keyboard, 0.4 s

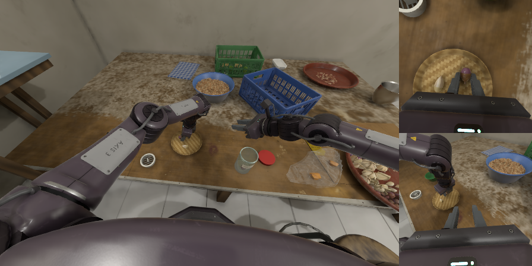R 167 442 390, -57 58 58, 71 0 70, 31. L -102 648 471, -35 94 0, 0 0 100, 24. Base. Head 5 52. Camera 668, 0 79 61, 100 0 0

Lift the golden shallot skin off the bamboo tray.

R> d1 f1 L> x5
